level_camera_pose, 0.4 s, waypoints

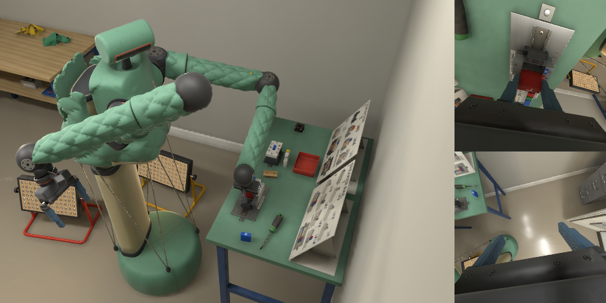R -508 1013 806, 37 90 -22, -39 -6 -92, 110. L 64 1449 1236, 13 93 34, -93 0 37, 43. Base. Camera 1534, -2 69 72, 100 3 0
R373753451537590478461494408110 L516862559513593534407500537043 B500500500

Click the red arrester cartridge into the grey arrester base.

L516869559513593534407500537033
